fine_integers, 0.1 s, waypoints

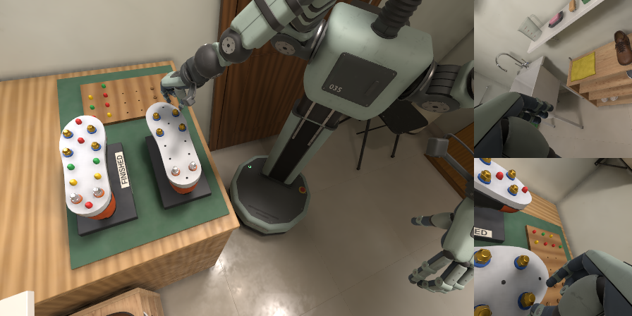R 341 -436 222, 0 -1 -100, -8 -100 1, 15, tips 12 20 104, 13 59 105, 5 36 61, -8 34 54. L 545 137 380, 0 0 -100, -100 0 0, 81, tips 13 10 103, 18 -89 104, 3 -89 105, -11 -90 102. Base. Camera 750 -158 737, -53 -8 -84, -38 91 15
34094,-43640,22202,31324,-1293,36,1502,1231,1983,10415,1267,5897,10504,539,3592,6062,-817,3360,5388,54478,13679,37951,22203,-22203,-13,8060,1260,1028,10332,1775,-8898,10428,334,-8947,10526,-1057,-9014,10208,0,0,0

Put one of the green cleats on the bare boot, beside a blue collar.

34072,-43517,22345,31320,-1567,-3,1568,1186,1952,10400,1259,5845,10496,536,3630,6024,-831,3381,5504,54591,13585,37927,22208,-22217,-15,8060,1260,1028,10332,1776,-8898,10428,334,-8947,10526,-1057,-9014,10208,-25,-35,5
